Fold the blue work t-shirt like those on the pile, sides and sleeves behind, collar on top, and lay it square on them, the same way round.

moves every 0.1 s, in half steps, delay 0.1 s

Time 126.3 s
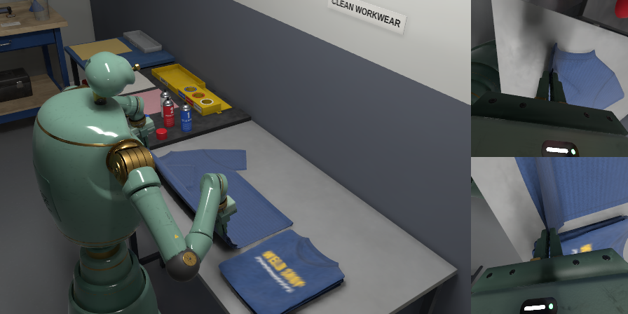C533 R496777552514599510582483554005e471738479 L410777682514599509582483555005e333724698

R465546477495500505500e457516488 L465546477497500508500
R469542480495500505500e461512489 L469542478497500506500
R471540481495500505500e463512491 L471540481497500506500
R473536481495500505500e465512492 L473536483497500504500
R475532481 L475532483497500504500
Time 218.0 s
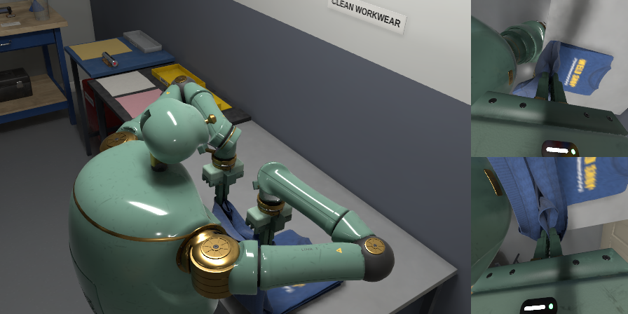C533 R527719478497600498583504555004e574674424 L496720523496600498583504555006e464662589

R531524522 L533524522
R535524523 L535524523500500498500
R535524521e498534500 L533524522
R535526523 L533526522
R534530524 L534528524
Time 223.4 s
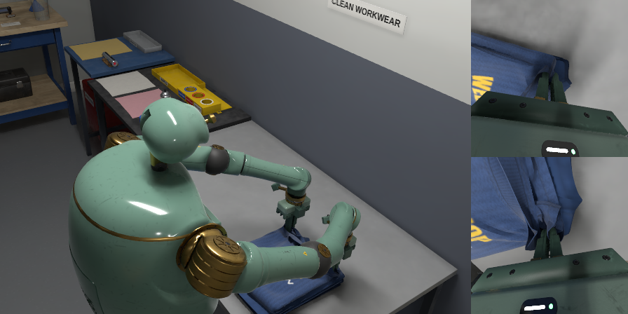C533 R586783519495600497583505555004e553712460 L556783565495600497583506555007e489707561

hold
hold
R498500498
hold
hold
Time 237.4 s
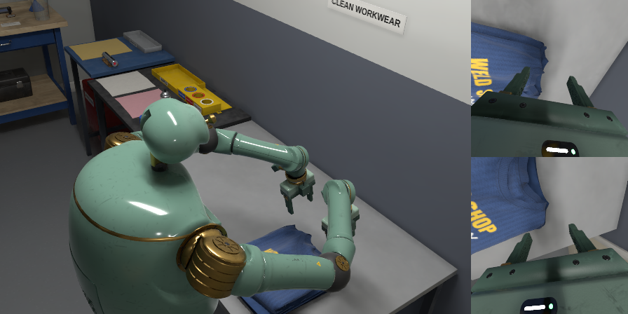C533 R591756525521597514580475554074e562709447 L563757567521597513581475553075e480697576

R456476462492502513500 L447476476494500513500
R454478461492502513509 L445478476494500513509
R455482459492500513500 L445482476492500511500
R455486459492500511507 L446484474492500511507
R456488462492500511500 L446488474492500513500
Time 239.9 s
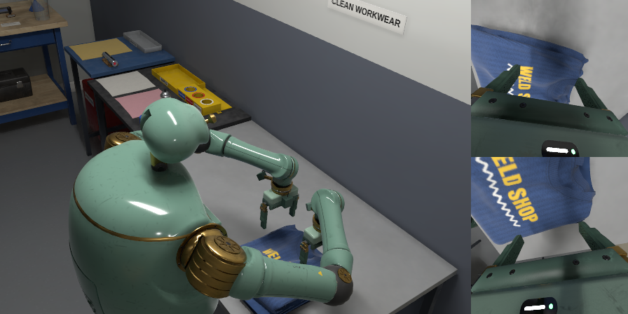C533 R571764512499600500583501555110e562712440 L543765555499600500584501555110e475699579

R508548514 L516550503
R504548511 L512548502
R503544507 L506544499
R501540504 L504540499
R502534502 L502536500
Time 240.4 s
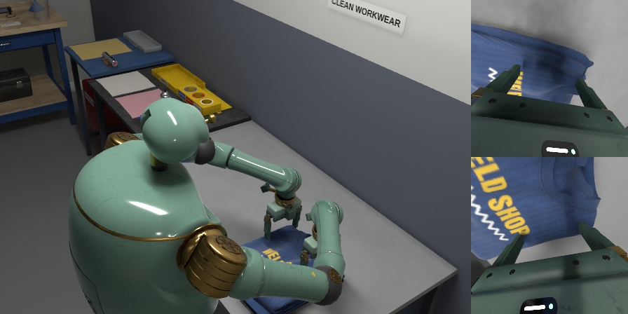C533 R573776515499600500583501555110e558718445 L547776555499600500584501555110e478706574

R500528502500500500500 L502530500
R500516500 L500516500
hold
hold
hold
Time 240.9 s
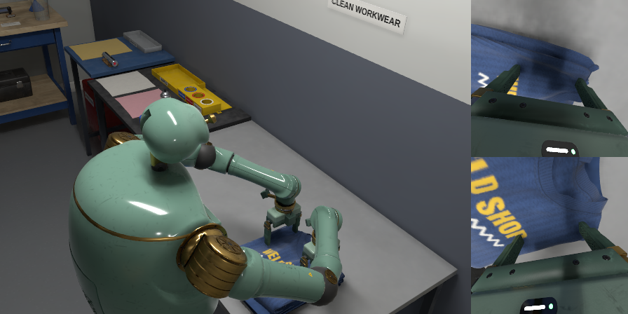C533 R573782516499600500583501555110e556720446 L547783555500600500584500555110e478709571

hold
hold
R500500500
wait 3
L500500500500498500500
R500500500
R500502500500500498500
R500504500
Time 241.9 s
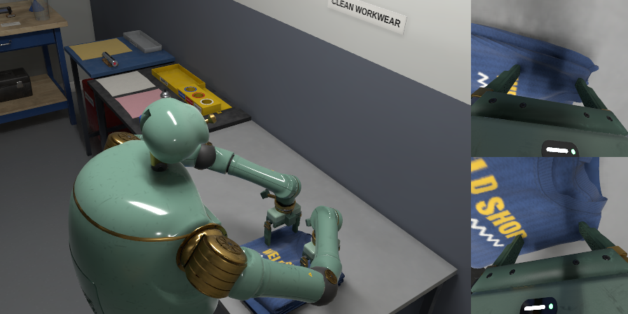C533 R574782516500600500583500555110e556720446 L547783555500600500583500556110e478709571

L498500500
R498502500
R498502500
R498504500 L500500498
hold
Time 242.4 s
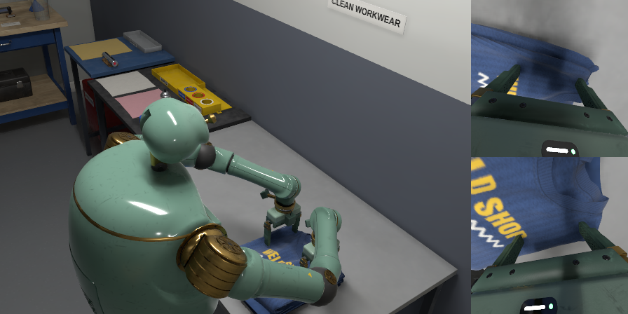C533 R574783516500600500583500555110e555720446 L547783555500600500583500556110e478710571

R500502500 L500500500
R500502500
R500504500 L498500500
R500502498
hold
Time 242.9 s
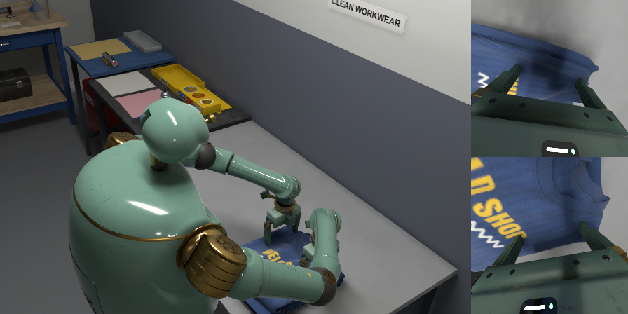C533 R574784516500600500583500555110e555721446 L547783555500600500583500556110e478710571

R500500498 L500500500
R500502498 L500502502
R501502496 L497500504
R503502494 L497500504
R503502494 L497500504
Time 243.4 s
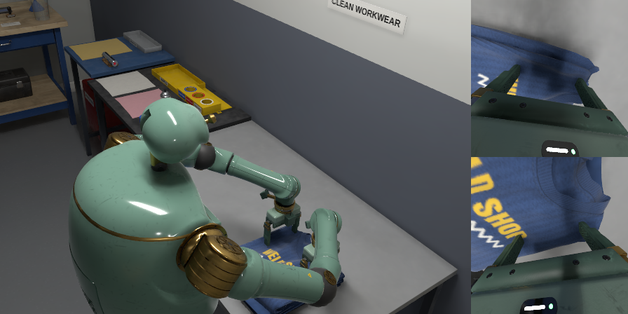C533 R574784515500600500583500555110e555721446 L547783556500600500583500556110e478710571

R503502494 L497500504
R503502494 L497500504
R503500494 L497500504
R503502494 L497500504
R503502494 L497500506
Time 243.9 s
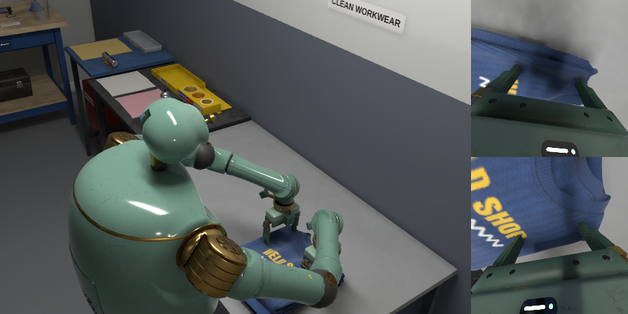C533 R575784514500600500583500555110e555721445 L546784557500600500583500556110e478710572

hold
R501500496 L497500504
R501502496 L497500504
R501502496 L498500502502500500500
hold
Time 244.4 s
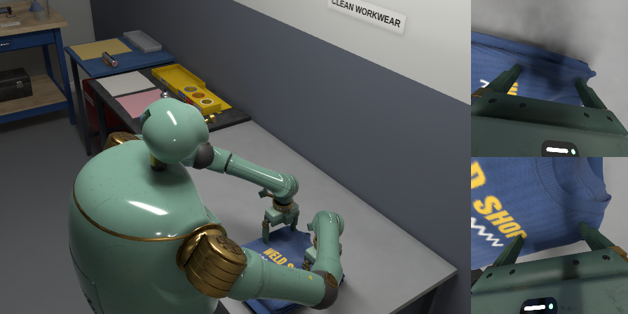C533 R575784513500600500583500555110e556721444 L546784558500600500583500556110e477710573

hold
hold
hold
R500488500 L500486500
R500476500 L500474500
R500466500 L500464500
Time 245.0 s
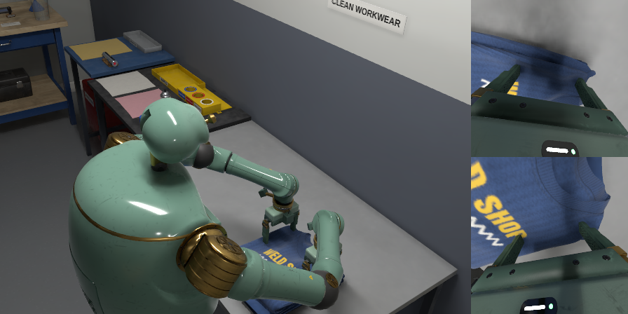C533 R575784513500600500583500555110e556721444 L546783558500600500583500556110e477710573

R500460500 L498462498498500500500
R500454502 L500456498
R498452500 L498454500
R496452497 L496452499
R495450493 L491450496
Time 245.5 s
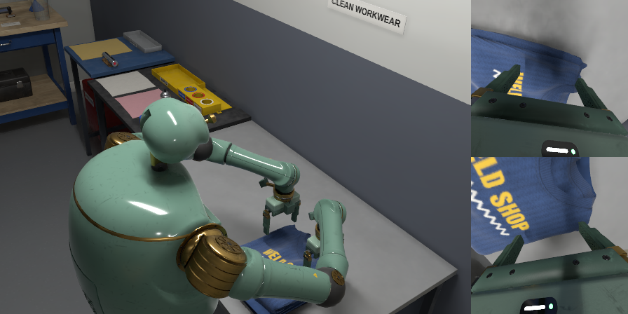C533 R575772513501600500583499555110e559717443 L546772558500600500583500556110e476705576

R492448488 L487448496
R488446486 L483448493
R485448481 L477448492
R484450479 L473452493
R482454474 L471456493
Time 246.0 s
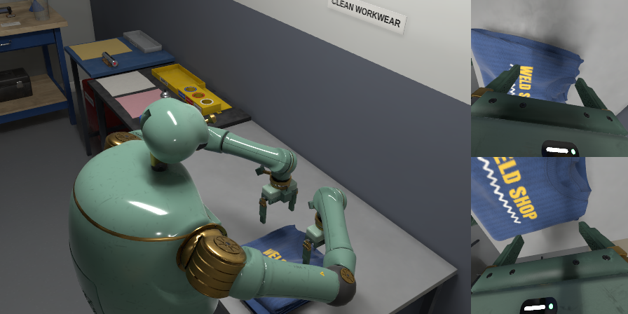C533 R572759510501600500583499555110e564711439 L541758556501600500583500556110e473698581

R482456474 L471458491
R480460474 L469462490
R480464474 L471464491
R484470477 L473470493
R487476481 L479476494
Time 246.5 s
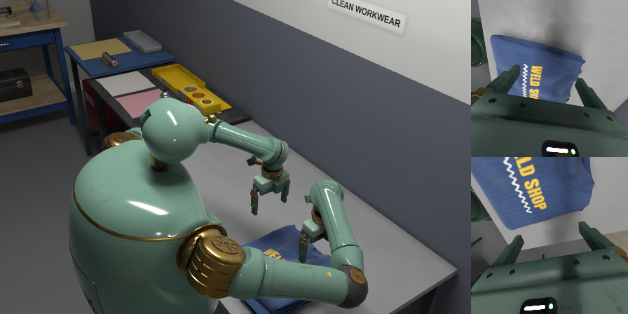C533 R568748503501600500583499555110e568705432 L534748554501600500583500556110e468691586

R492486488 L487488496
hold
hold
R498500500500500502500
hold
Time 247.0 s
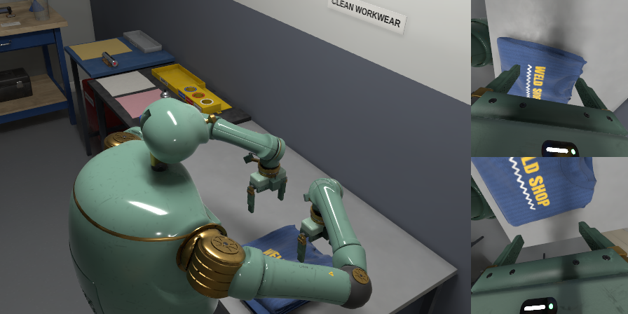C533 R567746501501600500583499555110e569702430 L532746554500600500583500556110e467689588

L500498500500502500500
hold
hold
hold
hold
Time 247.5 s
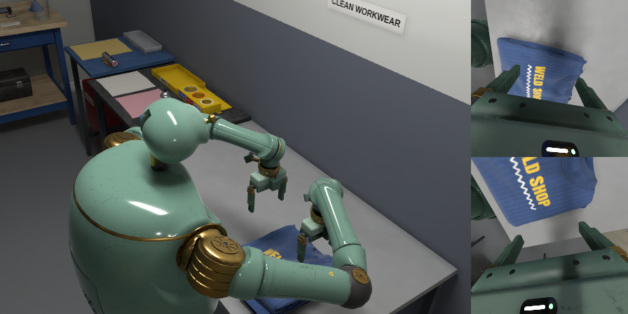C533 R566746501500600500583500555110e569702430 L532746554500600500584500555110e467689588

hold
hold
hold
hold
hold
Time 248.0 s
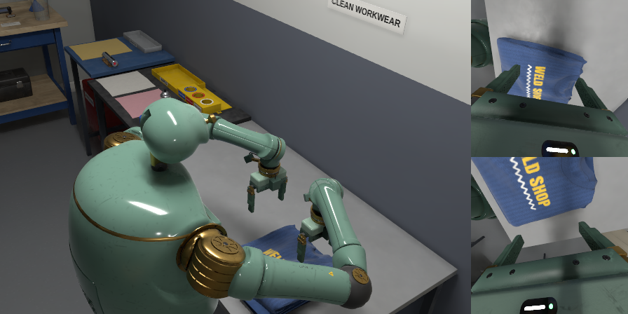C533 R566746501500600500583500555110e569702430 L532746554500600500584500555110e467689588

done
